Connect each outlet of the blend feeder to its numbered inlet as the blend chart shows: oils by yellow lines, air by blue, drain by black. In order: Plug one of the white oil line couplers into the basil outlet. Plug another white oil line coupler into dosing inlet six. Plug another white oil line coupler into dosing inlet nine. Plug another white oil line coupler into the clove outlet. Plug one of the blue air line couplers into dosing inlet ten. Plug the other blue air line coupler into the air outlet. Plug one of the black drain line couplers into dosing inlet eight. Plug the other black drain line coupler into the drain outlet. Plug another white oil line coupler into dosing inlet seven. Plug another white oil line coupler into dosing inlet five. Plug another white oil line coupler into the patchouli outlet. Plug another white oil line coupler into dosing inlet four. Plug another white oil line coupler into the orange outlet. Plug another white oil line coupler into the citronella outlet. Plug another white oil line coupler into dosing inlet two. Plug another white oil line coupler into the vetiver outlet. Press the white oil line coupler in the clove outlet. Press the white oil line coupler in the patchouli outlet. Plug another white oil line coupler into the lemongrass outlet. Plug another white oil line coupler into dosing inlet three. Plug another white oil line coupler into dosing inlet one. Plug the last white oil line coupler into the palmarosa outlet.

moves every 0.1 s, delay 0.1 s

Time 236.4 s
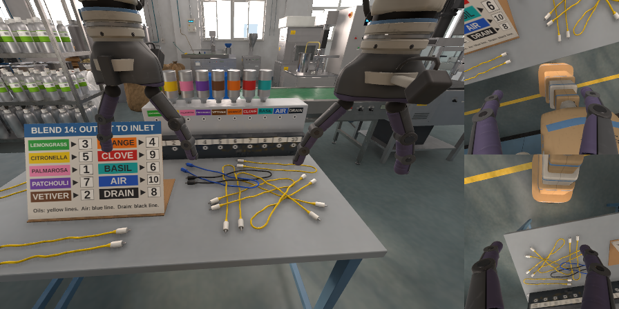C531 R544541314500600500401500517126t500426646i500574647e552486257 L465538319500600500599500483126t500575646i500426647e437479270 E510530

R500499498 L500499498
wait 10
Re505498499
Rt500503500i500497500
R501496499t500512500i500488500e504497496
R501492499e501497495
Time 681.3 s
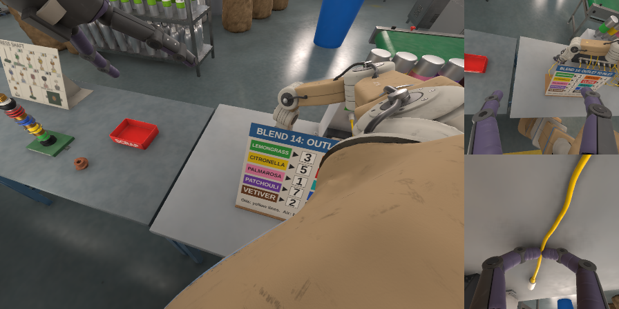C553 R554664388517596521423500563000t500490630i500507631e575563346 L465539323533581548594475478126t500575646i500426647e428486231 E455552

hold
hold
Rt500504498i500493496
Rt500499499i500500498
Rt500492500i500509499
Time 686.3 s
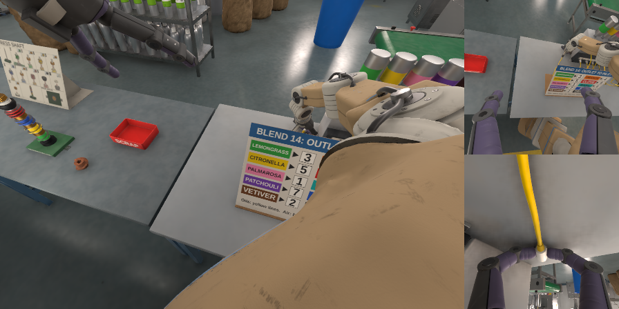C553 R586664413541585534436500577013t500485630i500514631e565569347 L465539323533581548594475478126t500575646i500426647e428486231 E455552

Rt500515489i500476482
Rt500517489i500474481
Rt500514493i500478486
Rt500510496i500482490
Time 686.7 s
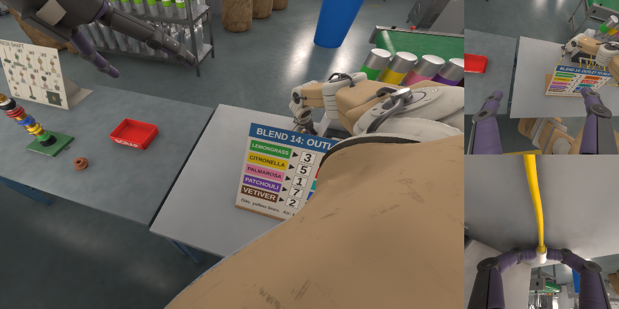C553 R586664413541585534436500577009t500487627i500512628e565569347 L465539323533582548594475478126t500575646i500426647e428486230 E455552

Rt500506498i500487494
hold
hold
R492481492499500501500t500510495i500483490
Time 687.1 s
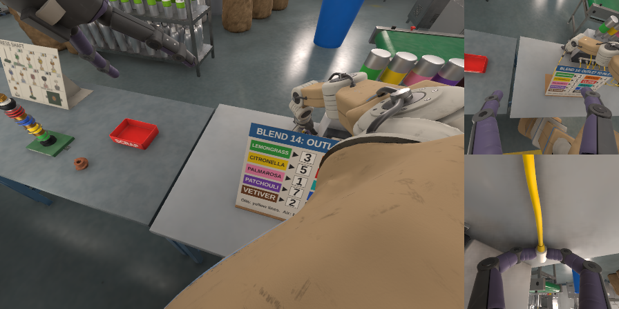C553 R586664413541585534436500577010t500486628i500513629e565569347 L465539323533581548594475478126t500575646i500426647e428486231 E455552

R484464485499499502500t500512494i500480488
R483454479499497502500t500510495i500483490
R483456477498495502500t500512493i500480487
R483456477497495502500t500513492i500478485
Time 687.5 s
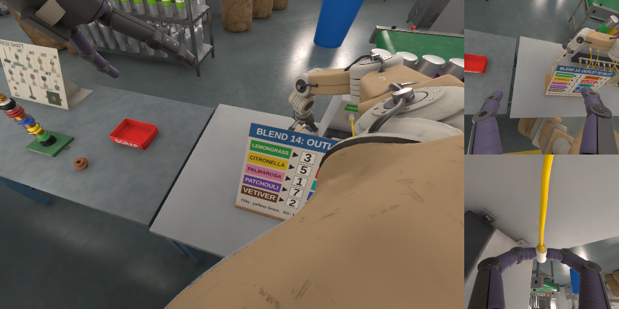C553 R580651407538586534434499575009t500486629i500512630e576559346 L465539323533582548594475478126t500575646i500426647e428486230 E455552

R484457477497495502500t500515490i500475482
R484456476497495502500t500517489i500473480
R486458476497495502500
R491458474496493502500t500516490
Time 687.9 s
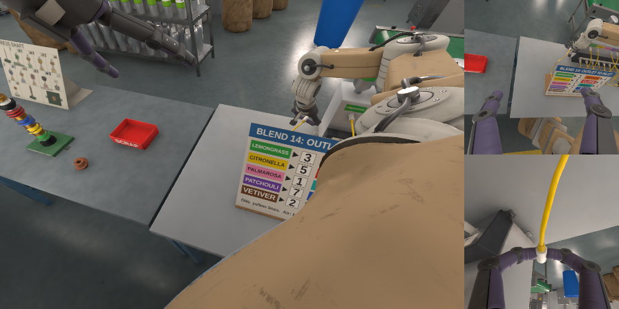C553 R573634398532588534428499570009t500487628i500512629e586548344 L465539323533582548594475478126t500575646i500426647e428486230 E455552

R499459472496491502500
R511461470496489503500
R521466469496488503500
R529470469496487502500
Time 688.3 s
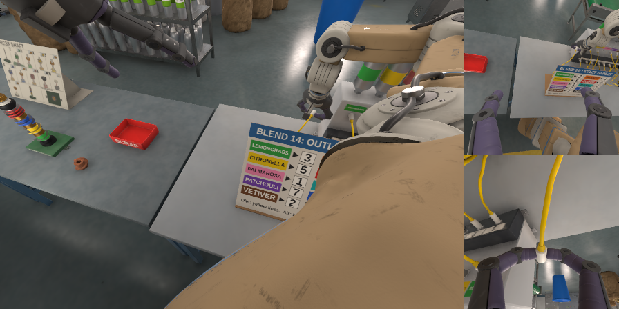C553 R574618387524591534419499559009t500487628i500512629e596538337 L465539323533582548594475478126t500575646i500426647e428486230 E455552

R533475472496488502500
R539484477498491501500e522466457
R545492481500494500500e517474459
R548496483501495500500
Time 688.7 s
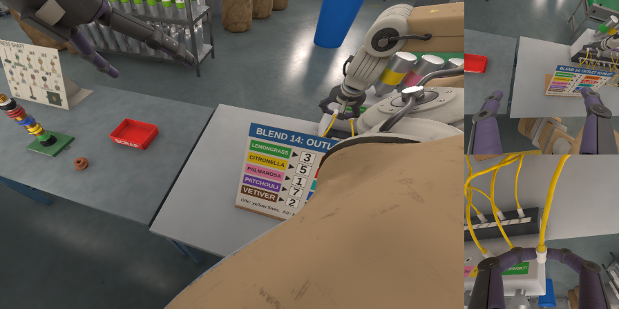C553 R589610377518592534411500546009t500487628i500512629e607523320 L465539323533582548594475478126t500575646i500426647e428487231 E455552

R547497484501496500500t500515491i500475481
R549498483501496500500t500511494i500479486
R547498484501496499500
R547498484502496499500t500508496i500484490
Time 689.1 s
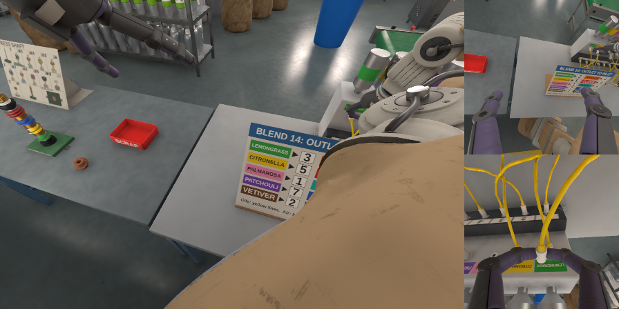C553 R609610371516592537409500541009t500487628i500512629e613516303 L465539324533581548594475478126t500575646i500426647e428487231 E455552

R547499484502496499500t500506498i500487493
R546504486503495499500t500507497i500486492
R544511490503495499500t500507497i500487492
R538522499503496499500t500508496i500486491
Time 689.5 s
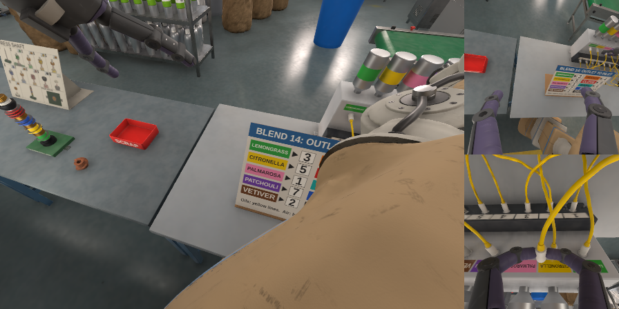C553 R628611366515590541406500534010t500486629i500512630e615516292 L465539324533581548594475478126t500575646i500426647e428487231 E455552

R529528507t500510494i500483488
R515519507501499499500t500512493i500480486
R505506503t500514492i500478484
Rt500513492i500479485
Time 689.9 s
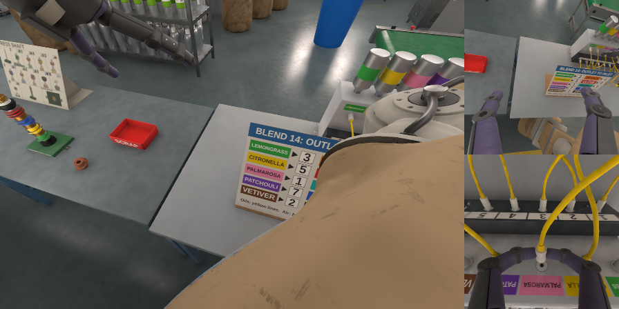C553 R638621368514589543405500531009t500486629i500512630e617524293 L465539324533582548594475478126t500575646i500426647e427487231 E455552

Rt500509495i500484489
Rt500506497i500487492
hold
Rt500507497
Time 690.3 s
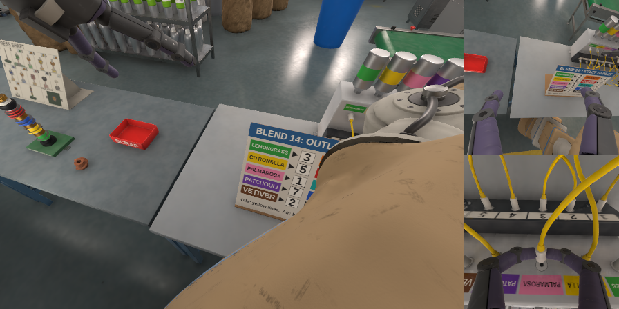C553 R638620368514589543405500532010t500485629i500512630e617524294 L465539324533581548594475478126t500575646i500426647e428487231 E455552

hold
R499498498
hold
hold
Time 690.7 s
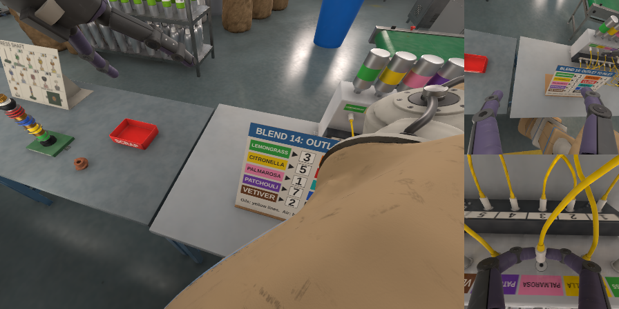C553 R638620368514589543405500532010t500485629i500512630e617524294 L465539324533582548594475478126t500575646i500426647e428487231 E455552

hold
hold
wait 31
Rt500508495i500488493
hold
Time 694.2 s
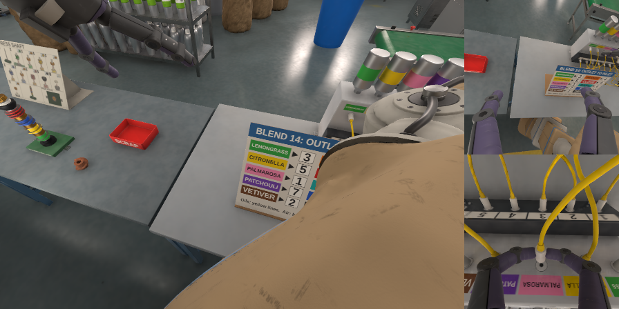C553 R638620368514589543405500532010t500485629i500512630e617524294 L465539324533581548594475478126t500575646i500426647e428487231 E455552

hold
hold
hold
hold
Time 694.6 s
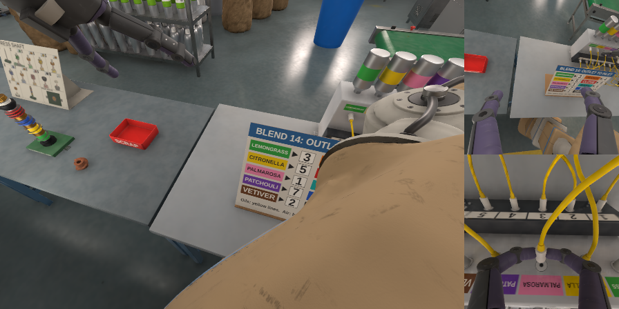C553 R638620368514589543405500532010t500485629i500512630e617524294 L465539324533581548594475478126t500575646i500426647e428487231 E455552

hold
hold
hold
hold
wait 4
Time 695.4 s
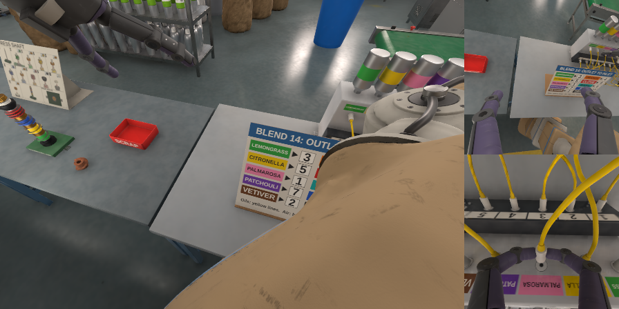C553 R638620368514589543405500532010t500486629i500512630e617524294 L465539324533582548594475478126t500575646i500426647e428487231 E455552

hold
hold
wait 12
Rt500507497i500487492
hold
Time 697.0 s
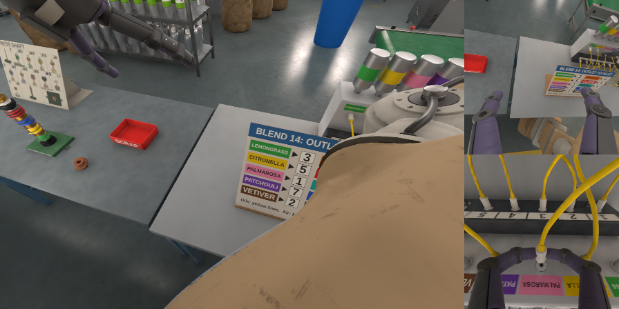C553 R638620368514589543405500532010t500486629i500512630e617524294 L465539324533581548594475478126t500575646i500426647e428487231 E455552

hold
hold
hold
hold
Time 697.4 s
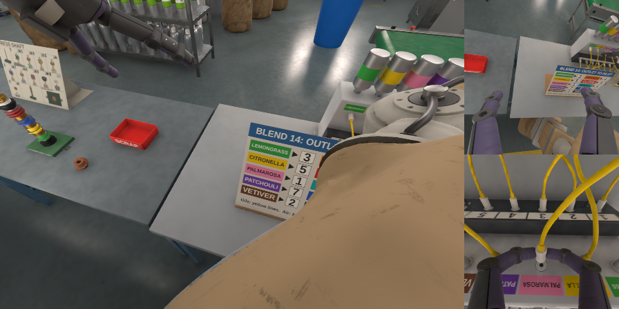C553 R638620368514589543405500532010t500485629i500512630e617524294 L465539324533581548594475478126t500575646i500426647e428487231 E455552

hold
hold
hold
hold
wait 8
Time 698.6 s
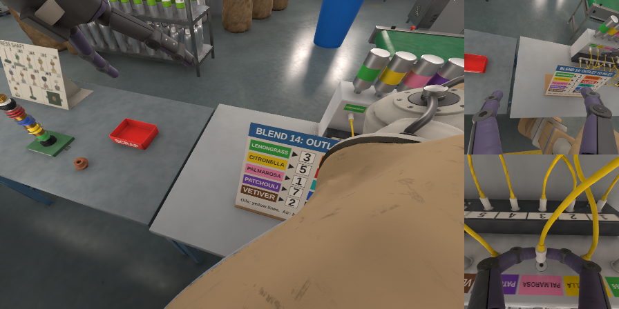C553 R638620368514589543405500532010t500485629i500512630e617524294 L465539324533581548594475478126t500575646i500426647e428487231 E455552

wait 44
R500498499
R501497502498499501500
R501496506496498501500
R501497509497498501500
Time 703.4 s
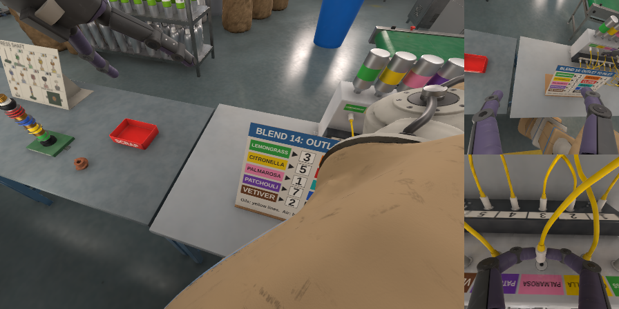C553 R638620369513590541405500531010t500485629i500512630e617524295 L465539324533581548594475478126t500575646i500426647e428487231 E455552

R502498508
R503498507
R502498506
R502498506t500509495i500486492
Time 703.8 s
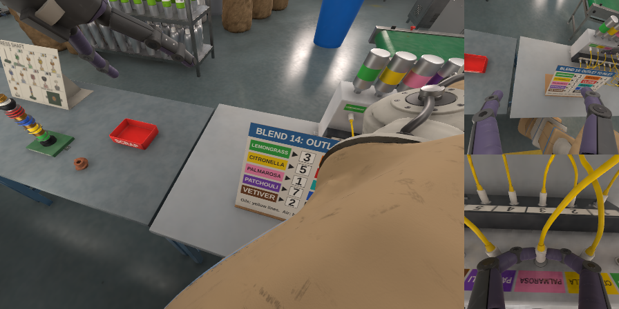C553 R639620373512591539404500530010t500485629i500512629e616524300 L465539324533581548594475478126t500575646i500426647e428487231 E455552

R502498507t500511494i500483490
R503498509t500512493i500481488
R503498510t500514492i500478485
R503498510t500515491i500476483
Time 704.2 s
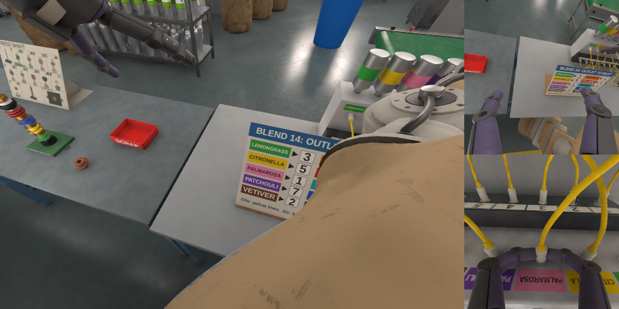C553 R640620375512591539404500530009t500486628i500512629e616525303 L465539324533581548594475478126t500575646i500426647e428487232 E455552

Rt500517489i500474480
R500496503t500516490
R499496501
R499497500
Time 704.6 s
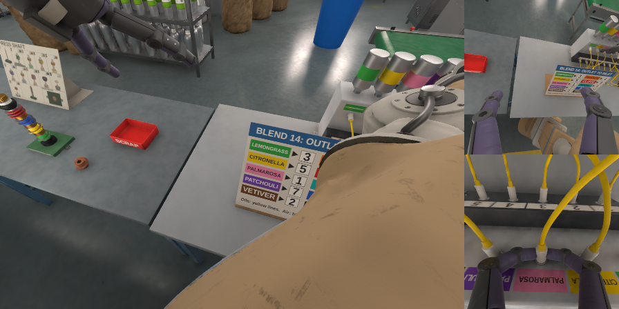C553 R640620375512591539405500530009t500487628i500512629e615526304 L465539324533582548594475478126t500575646i500426647e428487232 E455552

hold
hold
hold
R499498499
hold
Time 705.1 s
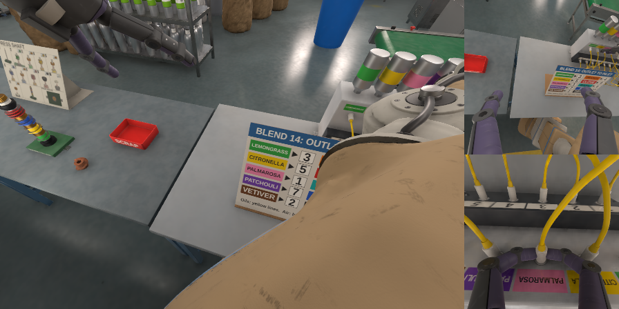C553 R640620375512591540405500530009t500487628i500512629e615525302 L465539324533581548594475478126t500575646i500426647e428487231 E455552

hold
hold
R500498498
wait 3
Ri500475482
Rt500508496i500486493
Rt500499500i500499500
Rt500498500i500502500
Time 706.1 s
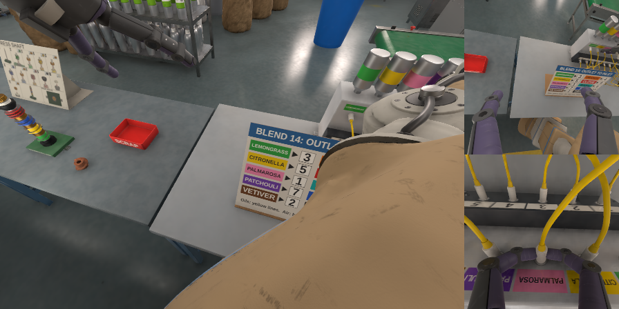C553 R640620374512591540404500530009t500486628i500512630e615525301 L465539324533581548594475478126t500575646i500426647e428487231 E455552

Rt500496500i500504500
R500499499t500493501i500507500
Rt500493501i500508500
Rt500496501i500505500
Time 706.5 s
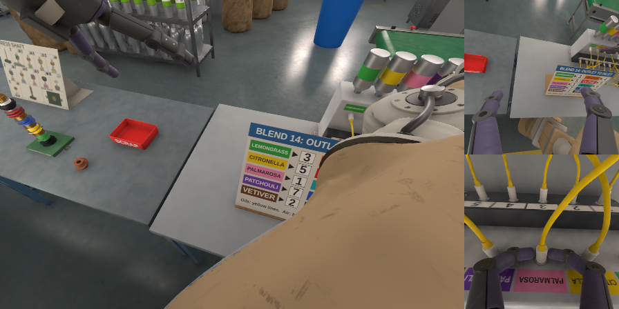C553 R640620375512591540404500530021t500480629i500518630e615525302 L465539324533582548594475478126t500575646i500426647e428487231 E455552

Rt500500501i500502501
hold
hold
R498487492
R497471482
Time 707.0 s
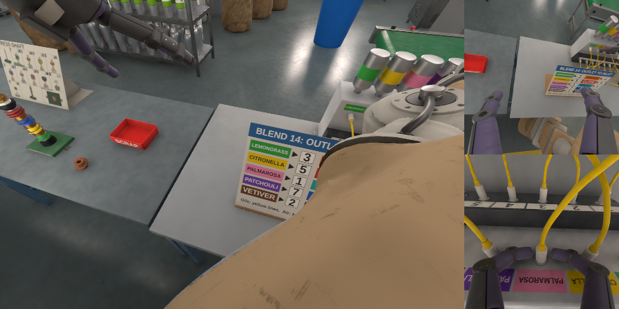C553 R640620374512591540404500530026t500479630i500521631e615525302 L465539324533582548594475478126t500575646i500426647e428487231 E455552

R497461472
R499459467
R500467470
R501477479
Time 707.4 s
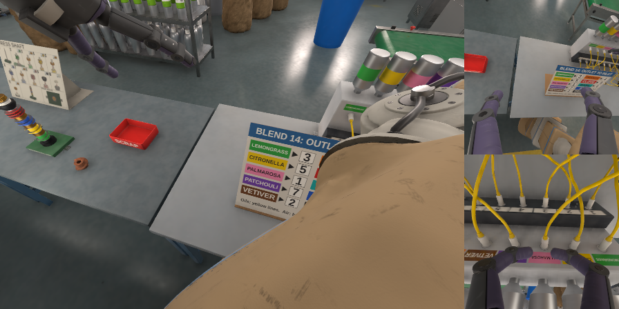C553 R639605364513591540405501530025t500479630i500521631e615515290 L465539324533581548594475478126t500575646i500426647e428487231 E455552

R501485486
R502486487
R502486487e490479499
R501485485e474454521
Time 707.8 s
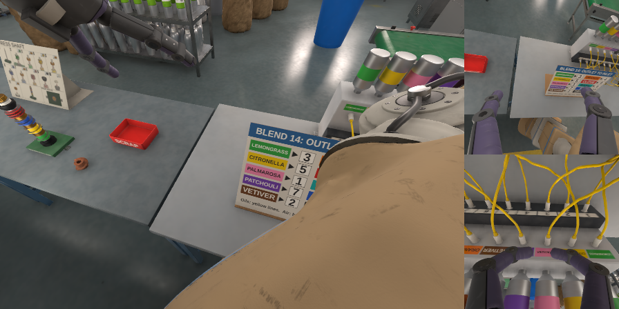C553 R639599358513591540405500530025t500479630i500521631e613510283 L465539324533582548594475478126t500575646i500426647e428487231 E455552

R501479478e457439541
R501471471499499501500e451447548
R501465467e456465543
R502464466e466481532
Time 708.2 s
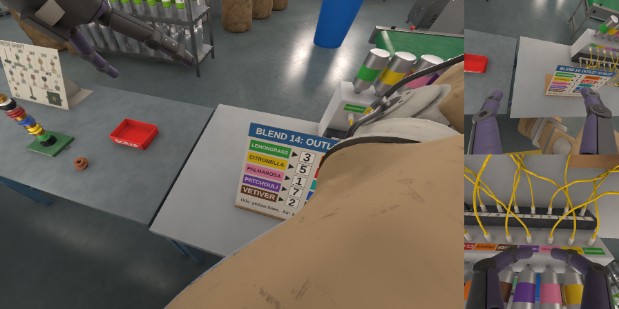C553 R640590349513591538404501529025t500479630i500521631e597488296 L465539324533581548594475478126t500575646i500426647e428487231 E455552

R503473473e480491520
R501487486e494498508
hold
hold
